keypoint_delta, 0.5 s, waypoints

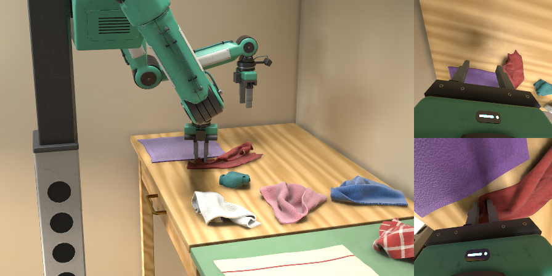R -20 690 1970, 0 100 -2, 100 0 -3, 20. L 143 543 2184, 0 100 0, 27 0 -96, 64. Base. Camera 846, 0 30 95, 100 0 0

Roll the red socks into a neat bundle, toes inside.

R499502500505500500495500500 L500500500 B500500500
